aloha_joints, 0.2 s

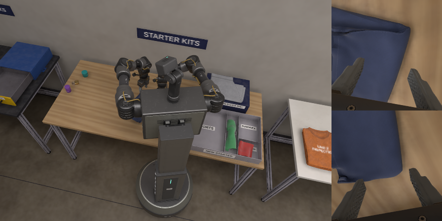R joints 85 -3 -116 81 -62 3 -57, 479 5 138, -7 5 -100, 77 -63 -9, 70. L joints 86 6 -120 64 -65 12 22, 581 142 138, -7 5 -100, 78 -62 -9, 70. Torso joints 885. Base. Camera -747 189 1681, 57 -11 -81, -12 -99 5
[1.507, 0.107, -2.099, 1.120, -1.136, 0.205, 0.382, 0.64, 1.485, -0.051, -2.017, 1.406, -1.082, 0.061, -0.986, 0.63, 0.885, 0.000, 0.000, 0.000]

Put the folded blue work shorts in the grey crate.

[1.407, 0.016, -2.163, 0.886, -1.087, 0.257, 0.286, 0.64, 1.397, -0.064, -2.064, 1.296, -1.015, 0.045, -1.067, 0.63, 0.885, 0.000, 0.000, 0.000]
